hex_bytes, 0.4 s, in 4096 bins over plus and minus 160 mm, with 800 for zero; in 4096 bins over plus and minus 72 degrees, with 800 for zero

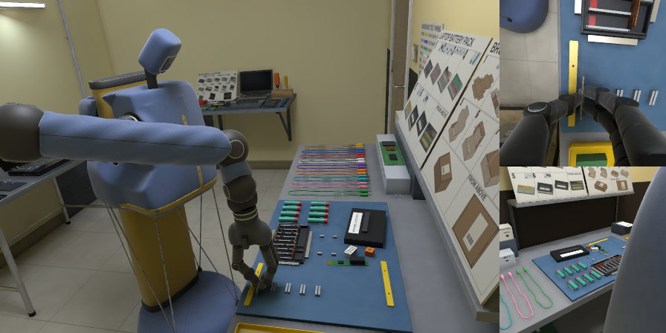R -40 614 772, 8 100 -3, 96 -8 -25, 0, tips 0 -12 177, 15 9 179, -15 10 178. Base. Camera 1454, -4 36 93, 99 10 0

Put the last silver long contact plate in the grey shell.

8007FF7C2800800800FFF8008767D48007B07DE8007B47E8800800800
